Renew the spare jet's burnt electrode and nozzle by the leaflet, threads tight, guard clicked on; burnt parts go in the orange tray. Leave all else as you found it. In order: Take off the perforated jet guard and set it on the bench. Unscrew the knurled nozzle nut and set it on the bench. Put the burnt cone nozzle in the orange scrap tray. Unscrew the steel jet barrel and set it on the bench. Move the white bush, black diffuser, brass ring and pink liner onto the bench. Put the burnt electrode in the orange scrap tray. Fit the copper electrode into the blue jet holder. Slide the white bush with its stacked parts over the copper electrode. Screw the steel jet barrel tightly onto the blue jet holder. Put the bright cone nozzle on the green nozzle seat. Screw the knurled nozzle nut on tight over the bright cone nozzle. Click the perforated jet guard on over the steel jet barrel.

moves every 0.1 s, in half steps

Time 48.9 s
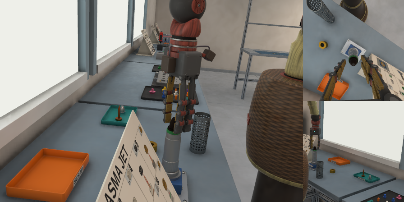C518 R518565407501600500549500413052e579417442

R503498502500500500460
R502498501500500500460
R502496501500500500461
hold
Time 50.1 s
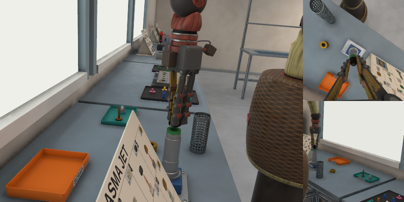C518 R518560407501600500549500413022e581415443

R486434505500504500500
R463448509500508500500
R430474512500514500500
R402502515500520500500
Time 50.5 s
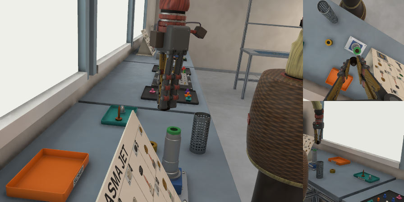C518 R507552409501600500542499409022e580413445

R386522520502528501500
R384538522502532501500
R387546522500534503500
R390552521499536504500
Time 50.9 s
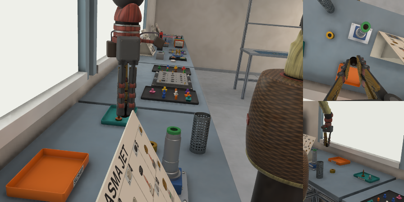C518 R482561413502600501520500402022e563427444

R391558520499538504500
R394566519499540504500
R400572518500538503500
R407574516500536503500
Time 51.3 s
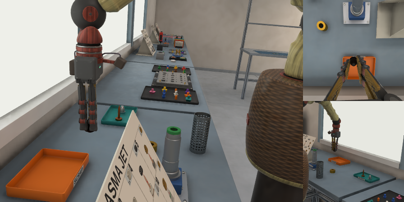C518 R459576416503600501492501400022e546448444

R421574514499532504500
R437570512499528504500
R458560508499522504500
R476552504499516504500
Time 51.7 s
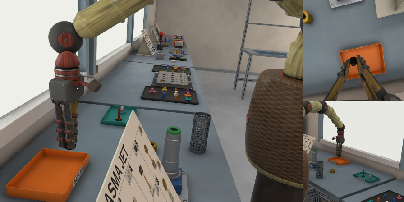C518 R447591419502600500474501404022e536470445

R490538503499510504500
R499524502
R502510501
R504502501
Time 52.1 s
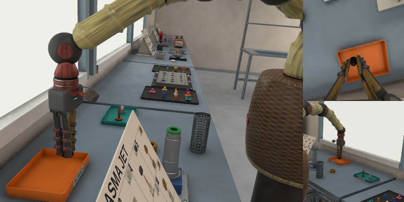C518 R446597419500600500471500404022e535476445

hold
hold
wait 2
R503494492
R503494482
